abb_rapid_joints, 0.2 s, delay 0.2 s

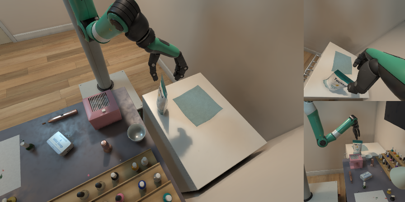R joints -12 3 123 28 -94 -53, 526 199 213, 21 -2 -98, 32 95 5, 64, tips 22 16 153, 30 101 155, 6 101 155. Camera 856 -54 640, -48 28 -83, 46 89 3
MoveAbsJ [-11.8,3.4,123.1,28.0,-94.0,-53.1], vmax, fine, tool0;
g_MoveTo 64.5;
Set_thumb [21.7,15.8,153.4];
Set_index [29.8,100.8,154.9];
Set_middle [5.8,100.5,154.5];

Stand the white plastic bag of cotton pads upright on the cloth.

MoveAbsJ [-11.8,2.4,121.8,27.8,-91.9,-54.2], vmax, fine, tool0;
g_MoveTo 41.6;
Set_thumb [21.7,27.9,153.3];
Set_index [29.8,88.4,154.9];
Set_middle [5.8,88.5,154.5];
